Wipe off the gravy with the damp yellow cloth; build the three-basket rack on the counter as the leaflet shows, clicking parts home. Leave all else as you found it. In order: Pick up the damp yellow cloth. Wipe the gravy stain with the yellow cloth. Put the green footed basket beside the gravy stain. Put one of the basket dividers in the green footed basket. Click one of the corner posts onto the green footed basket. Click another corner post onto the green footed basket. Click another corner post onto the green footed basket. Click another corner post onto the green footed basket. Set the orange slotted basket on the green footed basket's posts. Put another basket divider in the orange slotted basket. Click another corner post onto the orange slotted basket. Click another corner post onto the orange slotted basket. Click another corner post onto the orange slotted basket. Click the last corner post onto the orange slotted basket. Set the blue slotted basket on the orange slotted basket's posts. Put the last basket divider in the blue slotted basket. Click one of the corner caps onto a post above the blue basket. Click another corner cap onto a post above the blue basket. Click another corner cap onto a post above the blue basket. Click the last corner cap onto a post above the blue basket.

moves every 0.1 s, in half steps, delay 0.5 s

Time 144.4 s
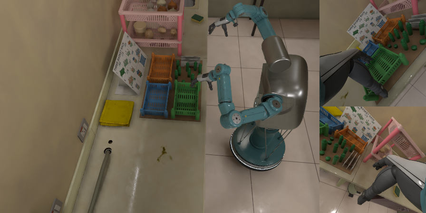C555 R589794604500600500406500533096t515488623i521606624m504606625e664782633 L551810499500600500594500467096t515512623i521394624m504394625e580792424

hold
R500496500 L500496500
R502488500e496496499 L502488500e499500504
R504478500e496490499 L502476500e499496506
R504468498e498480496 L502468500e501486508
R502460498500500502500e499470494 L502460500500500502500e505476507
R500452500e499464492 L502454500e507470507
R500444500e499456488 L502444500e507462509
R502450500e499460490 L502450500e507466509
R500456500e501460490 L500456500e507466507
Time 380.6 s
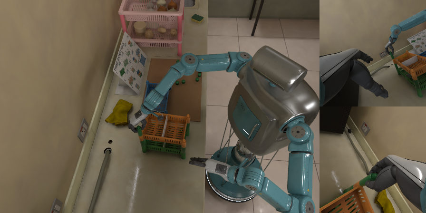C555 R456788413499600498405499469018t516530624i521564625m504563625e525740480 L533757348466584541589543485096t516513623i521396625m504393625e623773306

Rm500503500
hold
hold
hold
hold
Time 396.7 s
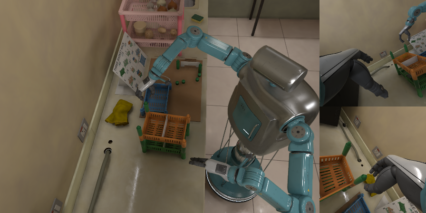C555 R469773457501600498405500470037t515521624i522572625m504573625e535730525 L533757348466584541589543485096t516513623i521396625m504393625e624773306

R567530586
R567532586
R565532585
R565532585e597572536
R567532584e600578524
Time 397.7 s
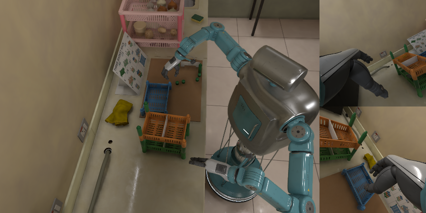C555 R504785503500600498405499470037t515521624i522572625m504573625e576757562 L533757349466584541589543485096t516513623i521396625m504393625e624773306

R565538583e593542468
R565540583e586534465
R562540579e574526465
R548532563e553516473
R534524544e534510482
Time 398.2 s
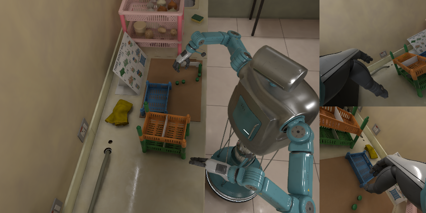C555 R522795526500600498405500470037t515521624i522572625m504573625e605775562 L533757349466584541589543485096t516513623i521396625m504393625e624773306

R526520535e533490490
R526520533502498500500e545436505
R526520533e555372517
R528522533e546340516 Le500504500
R528524535e525352507
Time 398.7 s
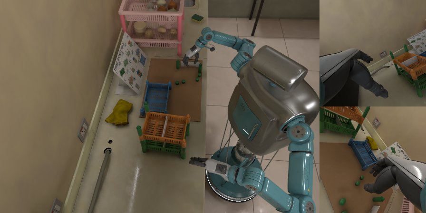C555 R538805546500600499405499470037t515521624i522572625m504573625e626784554 L533757349466584541589543485096t516513623i521396625m504393625e624773306

R529526539e508386501
R531530542e500424498
R536542550e498460498
R543554555e498494500
R533552542e504514500
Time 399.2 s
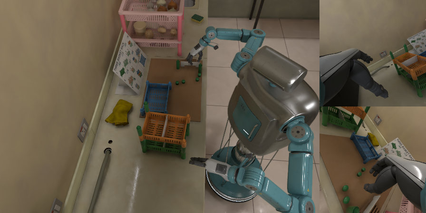C555 R545810555500600500405500469037t515521624i522572625m504573625e637762555 L533757349466584541589543485096t516513623i521396625m504393625e623773306

R519542524
R507524509
hold
hold
hold
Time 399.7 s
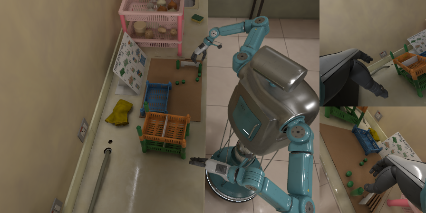C555 R554820567500600500405500469037t515521624i522572625m504573625e638745555 L533757348466584541589543485096t516513623i521396625m504393625e623773306

R500500500
hold
hold
hold
hold
hold
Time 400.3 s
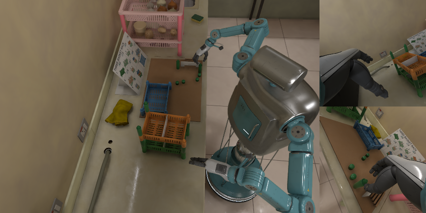C555 R557826571500600500405500469037t515521624i522572625m504573625e638748555 L533757349466584541589543485096t516513623i521396625m504393625e623773306

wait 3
R500518500e493498505
R502538500e483498510
R502548502e483510510
R502546502502502500500t500502500i499498500m500498500e493522505
R500538500t500505500i499496500m500495500e491524505
R500530498500500500500i500496500
R500518500t500504500i500496500m500495500
R500506500t500503500i500496500m500495500
Rt500503500i500496500m500495500
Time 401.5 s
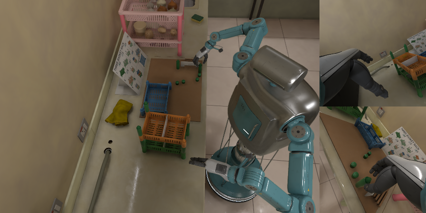C555 R557832571500600500405500469037t515521624i522572625m504573625e636749556 L533757349466584541589543485096t516513623i521396625m504393625e624773307

Rt500503500i500496500m500495500
Rt500504500i500496500m500495500
Rt500499500i500495500m501500500
Rt500503499i500498499m500499499
Rt501512497i500495498m500497498
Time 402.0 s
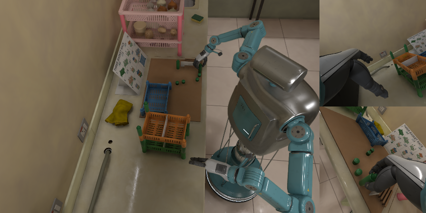C555 R557839571500600500405500469025t515526624i521567625m504566625e635753557 L533757349466584541589543485096t516513623i521396625m504393625e623773306

Rt502519495i499492497m500494498
Rt501514497i499493498m500496499
Ri500492498m500495499
Rm500495498
Rt501513496i500491497
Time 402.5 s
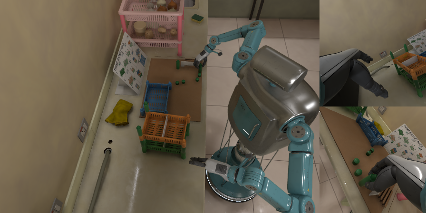C555 R557839571500600500405500469021t515527624i521562625m504562625e635753557 L533757349466584541589543485096t516513623i521396625m504393625e623773306

Rm501494498
Rt501514496
Ri499491497
hold
Rt501515495
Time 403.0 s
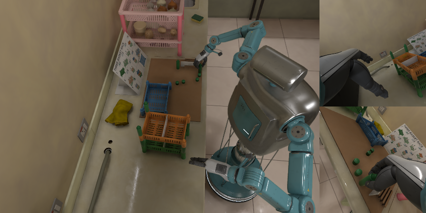C555 R557839571500600500405500469018t515530624i521563625m504562625e635753557 L533757349466584541589543485096t516513623i521396625m504393625e623773306

Rt501516495m500494497
Ri499490497e507518495
Re511528493
R498490500t501517495e511520493
R496472499
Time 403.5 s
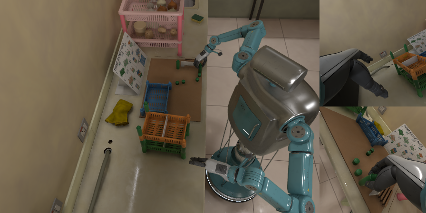C555 R557839571500600500405500469017t515529624i521562625m504561625e635753557 L533757349466584541589543485096t516513623i521396625m504393625e623773306

R486452488i500489497
R468436470i500489496
R450432452t501518494m501493497
R438438439i499489496
R433446432
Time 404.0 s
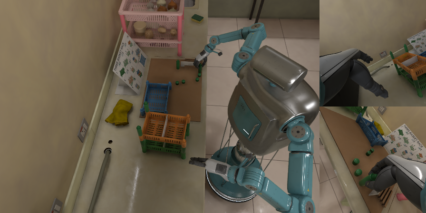C555 R557838571500600500405500469017t515530624i521563625m504561625e637757556 L533757349466584541589543485096t516513623i521396625m504393625e623773306

R433450428
R434454423
R436458421
R439462417e428458507
R441462415e432472506
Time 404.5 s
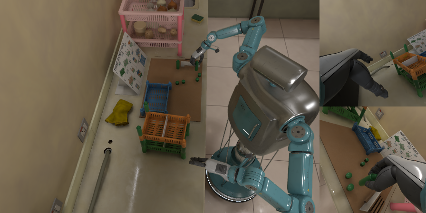C555 R547823562500600500405500469017t515530624i522562625m504561625e632744558 L533757349466584541589543485096t516513623i521396625m504393625e623773306

R443462412e434490508
R445464410e435510512
R449466410
R452466407
R456466405
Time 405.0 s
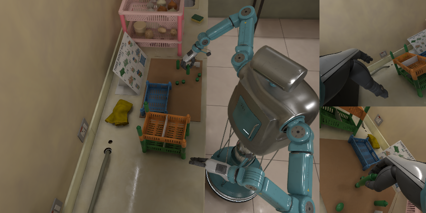C555 R530811541500600501405501469017t515530624i521562625m505561625e615730561 L533757349466584541589543485096t516513623i521396625m504393625e623773306

R460466402
R464468402
R468468401
R471470399
R477470396
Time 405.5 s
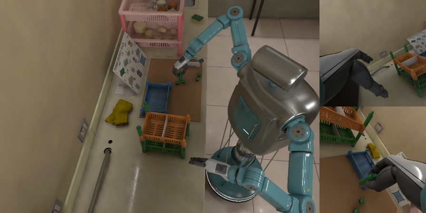C555 R516801517500600501405500469017t515530624i521562625m505561625e597732563 L533757349466584541589543485096t516513623i521396625m504393625e624773307

R481470396
R485470393
R491472392e393542402
R497474392
R499474393
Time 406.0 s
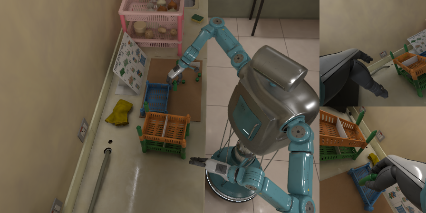C555 R507792491500600500405500469017t515530624i521562625m505561625e570749560 L533757349466584541589543485096t516513623i521396625m504393625e624773307

R503474393
R509474392e442484392
R513476392e454458403
R515476391e463446410
R519478393e473442409
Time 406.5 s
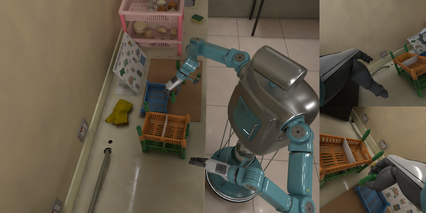C555 R503785463500600500405500470017t515530624i521562625m505561625e540763537 L533757349466584541589543485096t516513623i521396625m504393625e623773306

R523478394e482440405
R527480396e490448406
R528486398e498464402
R528496402e504480403
R526510420
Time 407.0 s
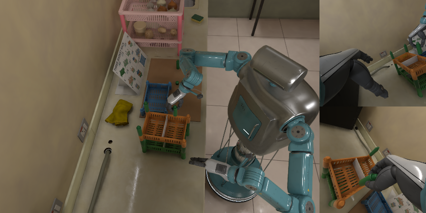C555 R506778434500600500405500470017t515530624i521562625m505561625e526757509 L533757349466584541589543485096t516513623i521396625m504393625e623773306

R516526454
R508528481
R501516496
hold
hold
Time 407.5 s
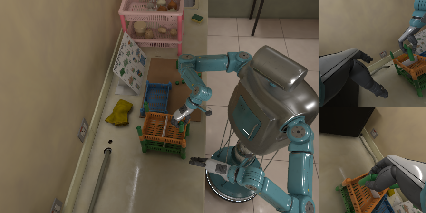C555 R513774407500600501405500470017t515530624i521562625m505561625e524746484 L533757349466584541589543485096t516513623i521396625m504393625e623773306

hold
hold
hold
hold
hold
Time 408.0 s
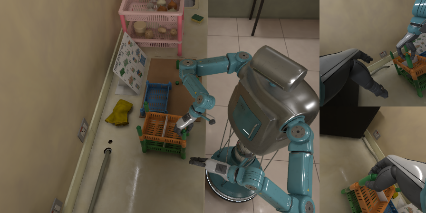C555 R515779400500600500405500469017t515530624i521562625m505561625e524748478 L533757349466584541589543485096t516513623i521396625m504393625e623773307

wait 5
R502510500t502521493i499487496m500492497
R504518500t502525491i499485495m500491496
R504522500i499484494
R500524500m500490496
R500526500
R500528500
R500528500
R500528502
R502526502
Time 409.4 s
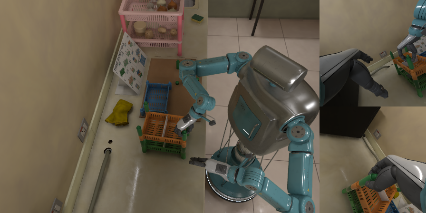C555 R515782400500600500405500469017t515530624i521562625m504561625e524749478 L533757349466584541589543485096t516513623i521396625m504393625e623773306

R502532502
R500532502t503525491m501492497
hold
hold
R500516502t502522492i499487495m501493497
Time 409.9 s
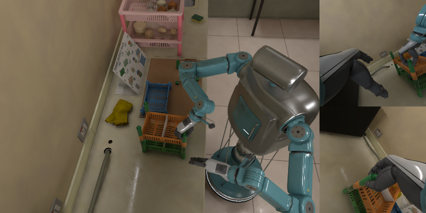C555 R515788400500600500405499469016t515530624i521562625m503561625e524753479 L533757349466584541589543485096t516513623i521396625m504393625e623773306

R500504500t501509497i499494498m500497499
R500502500t500499500i500499500m500499500
R500502500t500499500i500501500m500501500
Rt500499500i500502500
Rt500498500i500502500m500502500
Rt500496500i500504500m500505500
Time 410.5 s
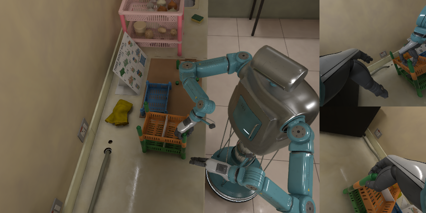C555 R516788400499600499405499469016t515530624i522562625m504561625e524754479 L533757349466584541589543485096t516513623i521396625m504393625e623773306

Rt500493500i500508500m500510500
Rt500495500i500506500m500508500
hold
hold
hold
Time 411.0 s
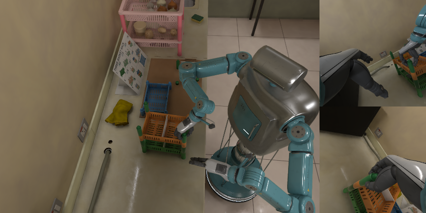C555 R515788400500600500405500469022t515527624i522565625m504564625e524754478 L533757349466584541589543485096t516513623i521396625m504393625e623773306

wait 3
R500480500
R500458504e500470500
R496442521
R489440542500502500500e498452536
R481462573e497464573
R477492595500504500500e498490597
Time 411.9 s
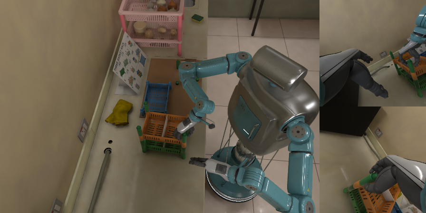C555 R516788400500600500405500469036t515521624i522572625m504572625e524754478 L533757349466584541589543485096t516513623i521396625m504393625e623773306

R477512606500504498500e503512606
R477518606502504498500e511514605
R481520605502504500500
R485520605500506500500
R485520607
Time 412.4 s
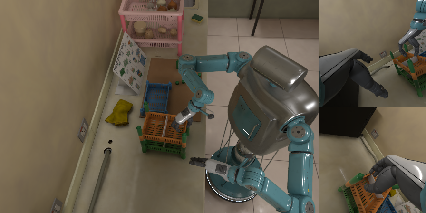C555 R513776408500600500405500470036t515521624i522572625m504573625e524744487 L533757348466584541589543485096t516513623i521396625m504393625e624773306

R485522607502504500500
R487524606502504500500
R489522604500506500500
R491522606
R493524606502504500500
